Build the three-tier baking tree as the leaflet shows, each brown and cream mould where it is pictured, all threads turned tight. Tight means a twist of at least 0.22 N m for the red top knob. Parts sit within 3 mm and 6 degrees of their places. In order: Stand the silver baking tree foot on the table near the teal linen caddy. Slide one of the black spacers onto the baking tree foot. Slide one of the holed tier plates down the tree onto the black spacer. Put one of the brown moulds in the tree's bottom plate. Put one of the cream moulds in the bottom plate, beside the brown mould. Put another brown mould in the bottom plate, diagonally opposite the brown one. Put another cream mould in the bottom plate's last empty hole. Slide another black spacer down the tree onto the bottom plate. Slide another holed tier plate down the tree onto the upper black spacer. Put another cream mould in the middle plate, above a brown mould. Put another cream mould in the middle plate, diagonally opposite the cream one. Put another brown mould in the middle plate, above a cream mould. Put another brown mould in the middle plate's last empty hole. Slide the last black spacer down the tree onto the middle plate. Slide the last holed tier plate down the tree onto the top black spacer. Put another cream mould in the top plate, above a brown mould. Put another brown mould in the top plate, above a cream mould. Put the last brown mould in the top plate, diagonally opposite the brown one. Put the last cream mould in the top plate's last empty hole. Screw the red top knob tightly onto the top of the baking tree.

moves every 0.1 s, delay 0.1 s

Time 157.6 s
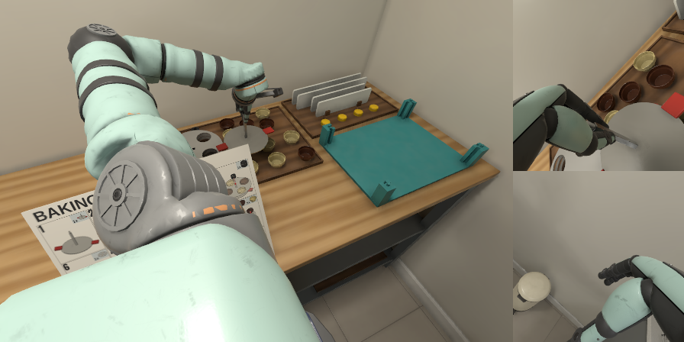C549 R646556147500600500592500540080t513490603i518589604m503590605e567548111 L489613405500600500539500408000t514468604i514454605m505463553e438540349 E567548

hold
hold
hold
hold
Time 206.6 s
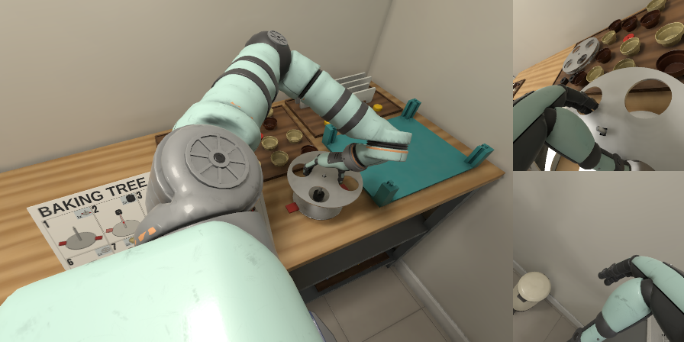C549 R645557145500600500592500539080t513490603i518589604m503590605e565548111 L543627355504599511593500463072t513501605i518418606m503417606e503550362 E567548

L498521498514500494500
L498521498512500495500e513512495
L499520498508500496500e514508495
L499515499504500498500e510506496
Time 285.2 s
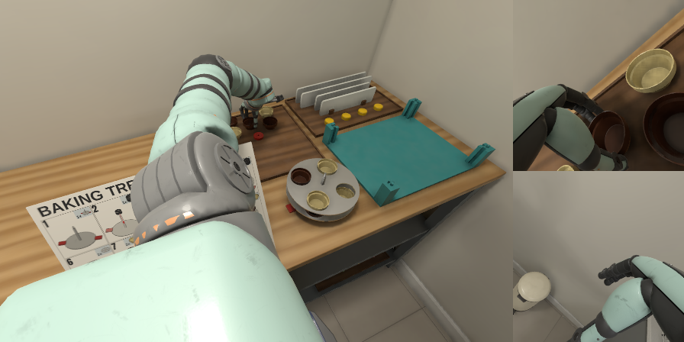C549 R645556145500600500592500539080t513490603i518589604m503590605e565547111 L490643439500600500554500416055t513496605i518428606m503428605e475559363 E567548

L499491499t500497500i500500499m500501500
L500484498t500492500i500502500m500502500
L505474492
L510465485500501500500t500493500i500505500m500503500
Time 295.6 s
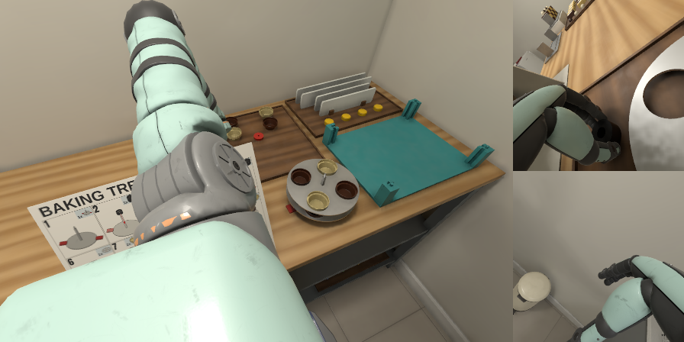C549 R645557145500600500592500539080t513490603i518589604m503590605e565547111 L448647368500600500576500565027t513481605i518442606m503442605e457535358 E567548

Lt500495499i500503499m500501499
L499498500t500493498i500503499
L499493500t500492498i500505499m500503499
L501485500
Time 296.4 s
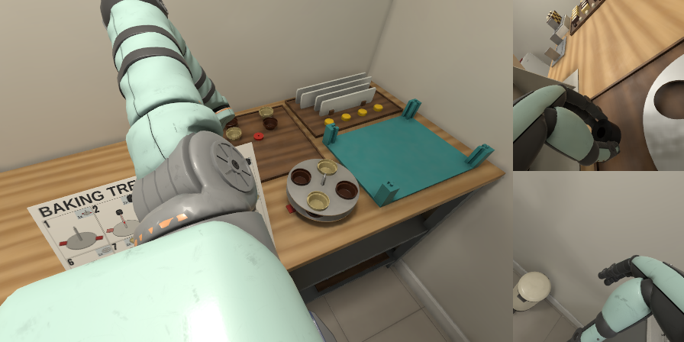C549 R645556145500600500592500539080t513490603i518589604m503590605e565547111 L453634369500600500577499564026t513480604i518442605m503442605e454528354 E567548

L544473510500505501500
L547478511499506500500
L549481512499506500500
L549482511500506500500
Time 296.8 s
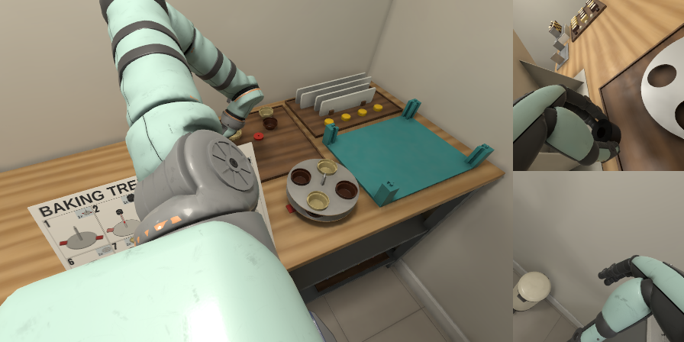C549 R645557145500600500592500539080t513490603i518589604m503590605e565547111 L472623373500600500582500557026t513480604i518442605m503442605e454526354 E567548

L550483509500506500500
L551484506500506500500
L551485502500506500500e528511511
L551486499500506500500
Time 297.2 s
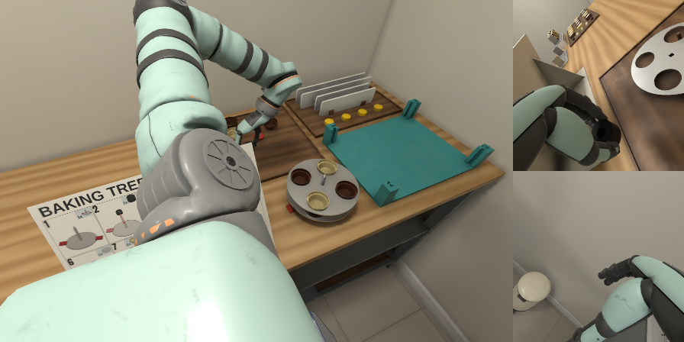C549 R645556145500600500592500539080t513490603i518589604m503590605e565547111 L494616377500600500587500549026t513480604i518442605m503442605e462532358 E567548

L551487494500507499500
L549490487500507499500
L547493480500507500500
L544495475500506500500
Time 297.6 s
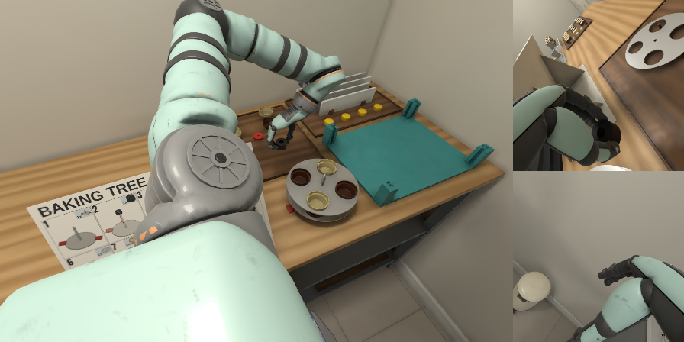C549 R645556145500600500592500539080t513490603i518589604m503590605e565547111 L516612373500600500592500540026t513480604i518442605m503442605e476536362 E567548

L542498471500506499500t501494499
L541501469500506499500
L536506471500505500500
L530510476500505500500
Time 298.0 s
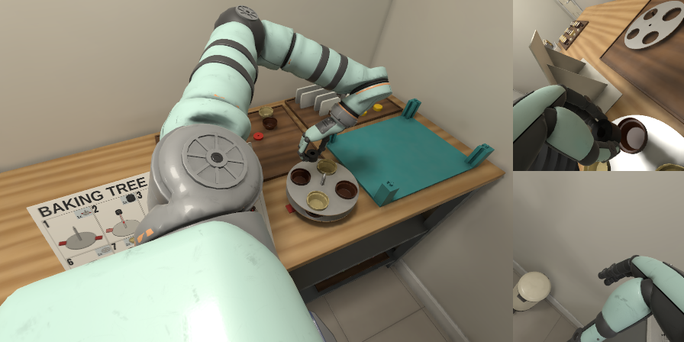C549 R645556145500600500592500539080t513490603i518589604m503590605e565547111 L536612361500600500595500531026t513481604i518442605m503442605e491540363 E567548

L518511485
L507510493500501499500t501495499i500504499
L501506498
hold
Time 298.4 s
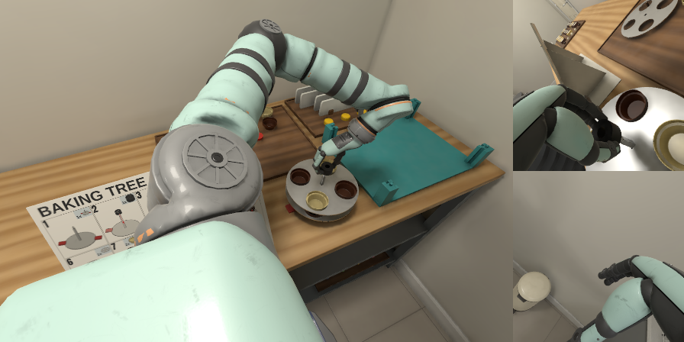C549 R645557145500600500592500539080t513490603i518589604m503590605e564547111 L543617355499600501596500528026t514481604i518442605m503443605e500545362 E567548

L498499500m500502500
hold
L499499500
hold
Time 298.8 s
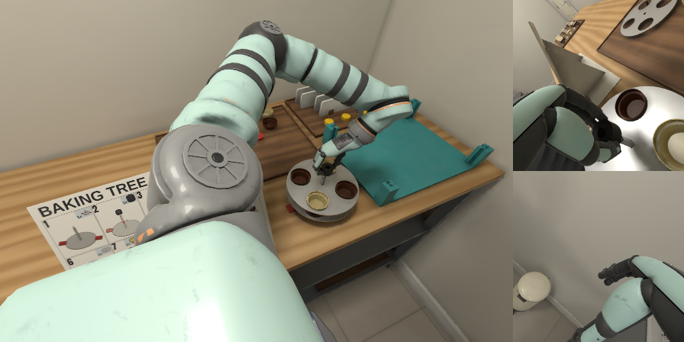C549 R645556145500600500592500539080t513490603i518589604m503590605e565547111 L543617355500600500596500528026t514481604i518443605m503443605e501545362 E567548

hold
L498499501
hold
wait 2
L498501500499500500500
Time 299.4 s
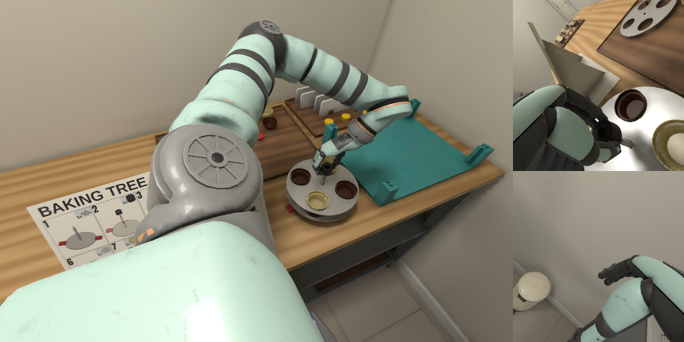C549 R645556145500600500592500539080t513490603i518589604m503590605e565547111 L543617355500600500596500528026t514481604i518443605m503443606e500545362 E567548

L498504499498500500500t499495499i499503499
L498507499
L498509500
L498510500
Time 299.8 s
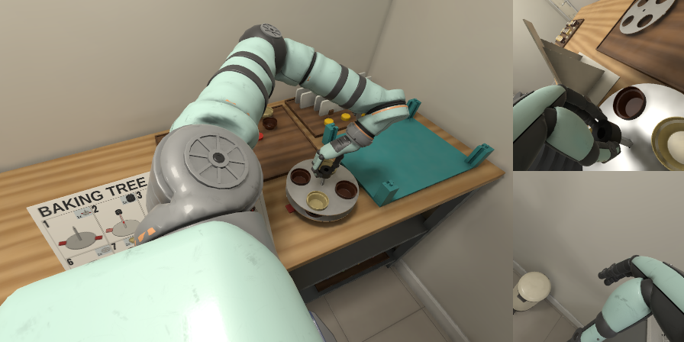C549 R645556145500600500592500539080t513490603i518589604m503590605e565547111 L542620355500600499596501528026t513481604i517442605m503443606e500546362 E567548

L499511500
L499514500
L499516500
L499514500
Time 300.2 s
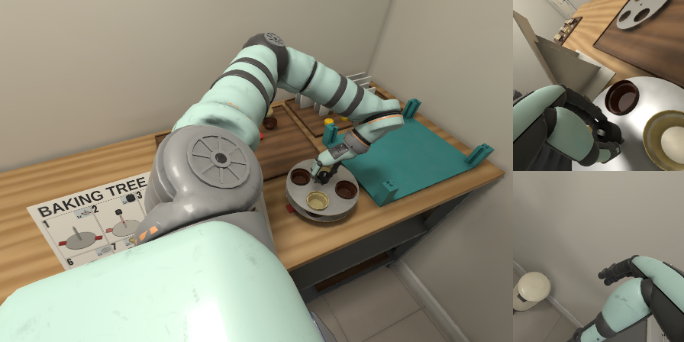C549 R645556145500600500592500539080t513490603i518589604m503590605e565547111 L542626355500600499596501528026t513481604i517443605m503443606e502550362 E567548

L499510500
Lt500498500i500501500m500501500
L498500500t500501500i500499500m500499500
Lt500502500i500499500m500498500
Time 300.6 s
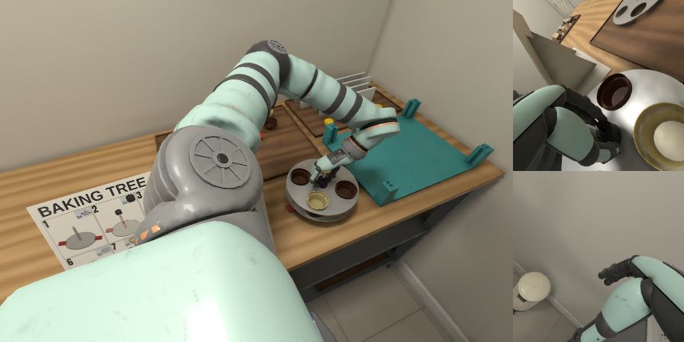C549 R645556145500600500592500539080t513490603i518589604m503590605e565547111 L542630355500600499596501528027t513482604i517442605m503443606e503553362 E567548

L499499500t500502500i500498500m500498500
Lt500502500i500497500m500497500
Lt500504500i500495500m500494500
Lt500502500
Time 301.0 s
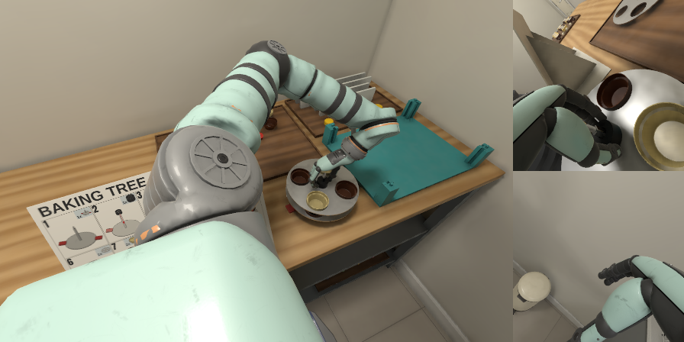C549 R645556145500600500592500539080t513490603i518589604m503590605e565547111 L542630355500600499596501528032t513484604i517439605m503440606e503553362 E567548

Li500497500
hold
hold
hold
L499493500
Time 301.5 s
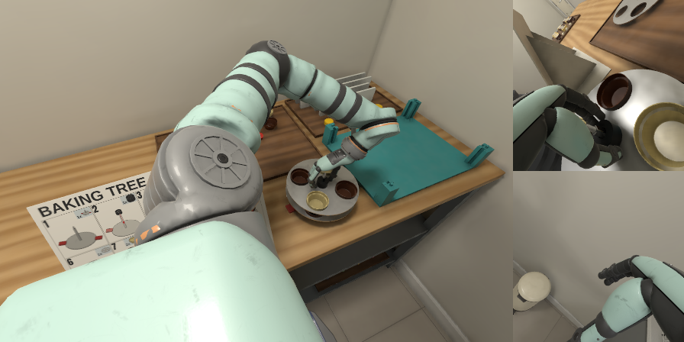C549 R645556145500600500592500539080t513490603i518589604m503590605e565547111 L542630355500600499596501528038t513486604i517436605m503435606e503553362 E567548

L497485501t500502500i500498500m500498499
L491477506500498500500t500508500i500492500m500492499
L482473513500495500500t500513500i500487500m500487500
L470479522499492500500t500517500i500483500m500484500
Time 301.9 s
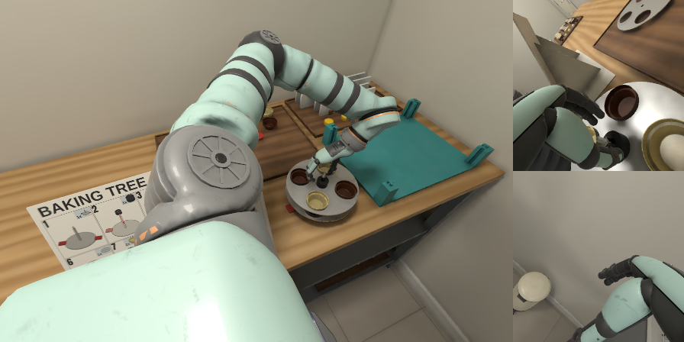C549 R645557145500600500592500539080t513490603i518589604m503590605e564547111 L540623357500600499595500530047t513490605i517431605m503430605e500549362 E567548

L461489529499489500500t500517499i500486500m500484500
L458496532500488501500
L457499532500488501500i500495499
L456501530500488501500
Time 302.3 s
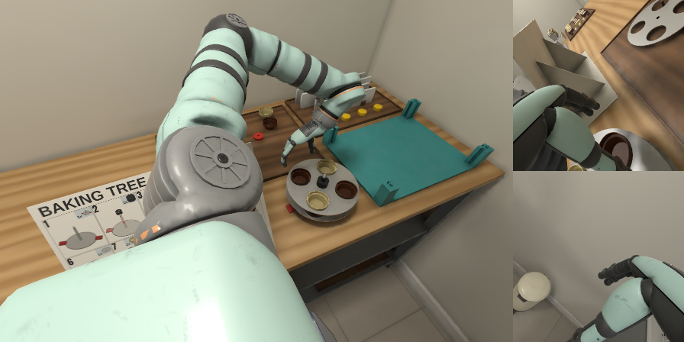C549 R645556145500600500592500539080t513490603i518589604m503590605e565547111 L523619369500600498589501545081t513509604i518414605m503413605e486543364 E567548

L455503528501488500500
L453505525501488500500
L452507523500488501500
L452509520500488501500
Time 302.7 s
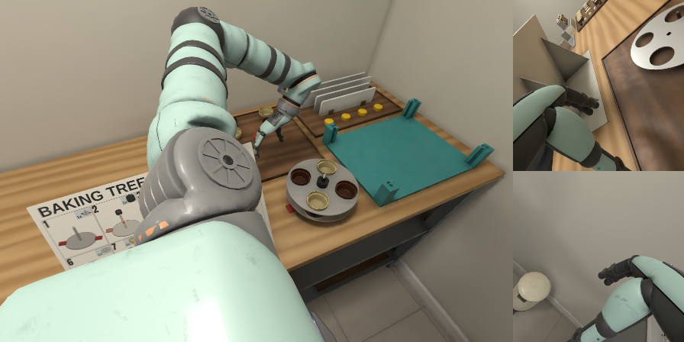C549 R645556145500600500592500539080t513490603i518589604m503590605e565547111 L503621381500600498579501561081t513510604i518412605m503412605e473539362 E567548

L451510519501488500500
L451511518501489500500
L451511516500489501500
L451512515500488501500
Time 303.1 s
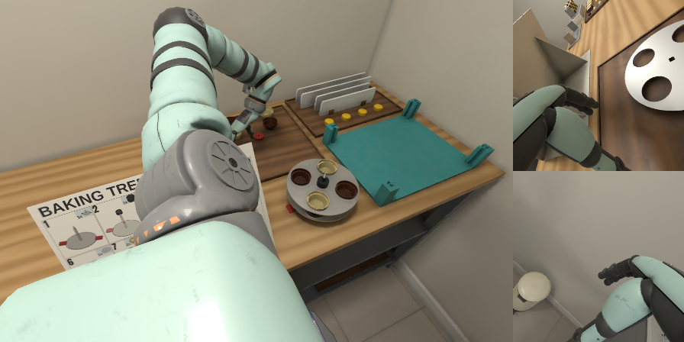C549 R645556145500600500592500539080t513490603i518589604m503590605e565547111 L482627390500600498567501575081t513510604i518412605m503412605e466539361 E567548

L451513515501488500500
L451512515501489500500
L451512514500489501500
L456511513501490501500
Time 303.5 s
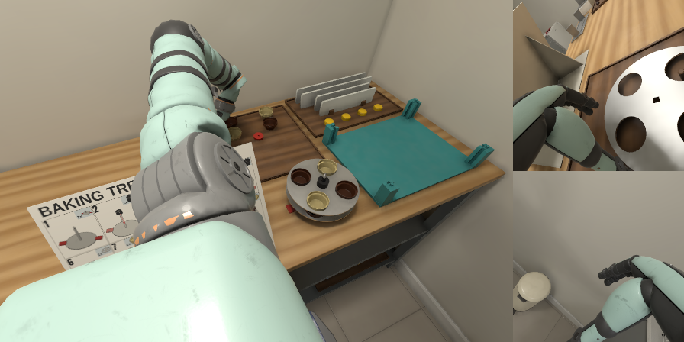C549 R645556145500600500592500539080t513490603i518589604m503590605e565547111 L460633396500600498552502585081t513510604i518412605m503412605e464543361 E567548

L462510511501492500500
L473507507501494500500
L484503504501496500500
L493500502
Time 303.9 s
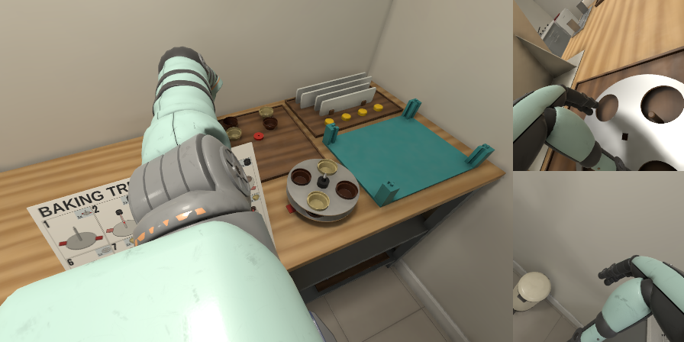C549 R645556145500600500592500539080t513490603i518589604m503590605e565547111 L446637400500600498542501591081t513510604i518412605m503412605e464554361 E567548

L498499500500500501500
hold
hold
L500503500
